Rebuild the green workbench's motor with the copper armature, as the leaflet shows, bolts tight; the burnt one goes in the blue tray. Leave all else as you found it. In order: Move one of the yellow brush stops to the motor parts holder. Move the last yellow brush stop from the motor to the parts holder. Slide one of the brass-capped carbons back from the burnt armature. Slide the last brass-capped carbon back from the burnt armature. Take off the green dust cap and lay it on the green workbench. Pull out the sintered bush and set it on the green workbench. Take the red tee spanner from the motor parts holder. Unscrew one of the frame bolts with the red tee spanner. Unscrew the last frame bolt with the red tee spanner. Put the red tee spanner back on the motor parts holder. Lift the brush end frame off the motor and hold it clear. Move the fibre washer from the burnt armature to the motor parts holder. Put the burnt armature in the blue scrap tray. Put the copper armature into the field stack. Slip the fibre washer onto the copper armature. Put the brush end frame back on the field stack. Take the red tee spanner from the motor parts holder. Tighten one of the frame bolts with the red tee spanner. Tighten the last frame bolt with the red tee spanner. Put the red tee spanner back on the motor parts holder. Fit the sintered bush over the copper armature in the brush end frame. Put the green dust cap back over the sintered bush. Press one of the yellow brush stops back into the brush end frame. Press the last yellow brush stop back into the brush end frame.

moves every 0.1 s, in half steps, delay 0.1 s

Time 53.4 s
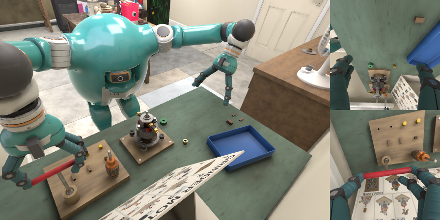C540 R447594302499600500584501554078t500450646i512556646m488533646e384555336 L549602396467590473563500422126t500575645i512426647m488426647e581572482

Rt500530495i500463497m500490498
Rm500495499
Rt500527496i500465498m500499500
R502488501t500523497i500467498m500503500
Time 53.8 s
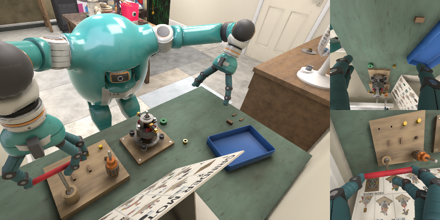C540 R447594302498600499584502554071t500452646i512558646m488522644e384555336 L549602396467590473563500422126t500575645i512426647m488426647e581572482

R502466501t500521498i500468499m500504501
R501438503t500520498i500469499m500505501
R501416503t500520498e521456511
R506420508i500467498m500502500e525450513
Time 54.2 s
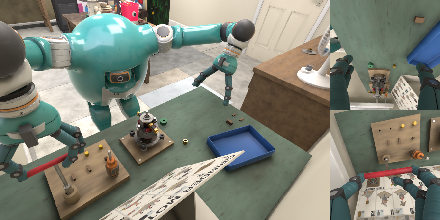C540 R447585302498600499584502554073t500452645i512558646m488526645e386553336 L549602396467590473563500422126t500575645i512426647m488426647e581572482

R514440520t500522498i500465498m500499500e521462511
R528458537t500524498i500464498m500498500e519466513
R544462557500498500500t500524497m500497499e523468512
R559464575e530472510
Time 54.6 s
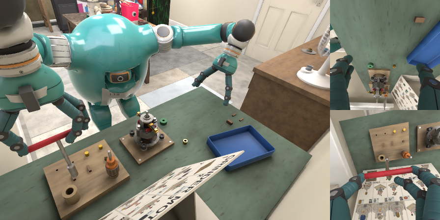C540 R452572308499600500584501554073t500452645i512558646m488526645e391544339 L549602396467591473563500422126t500575645i512426647m488426647e581572482

R565466583i500465498m500499500e537472510
R566470586t500523497i500467498m500501500
R568478586500498500500
R569486589t500521498i500468499
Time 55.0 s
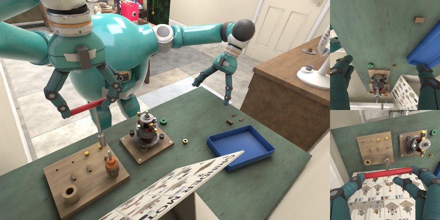C540 R466565326498600499583502555072t500452645i512558646m488525644e399538342 L549602396467590473563500422126t500575645i512426647m488426647e581572482

R569488589501498498500i500465498e551476517
R564492581e549476519
R553494569t500522498i500464498e543482517
R536504548501498498500
